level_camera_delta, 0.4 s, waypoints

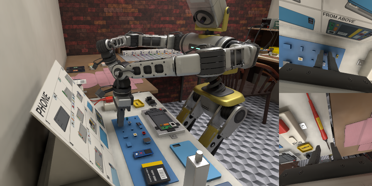R -103 322 913, 33 94 10, -31 0 95, 33. L -75 383 616, -8 100 -3, -30 0 95, 15. Base. Camera 409, 0 39 92, 100 0 0

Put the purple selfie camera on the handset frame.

L500500500500500500497 B500500500
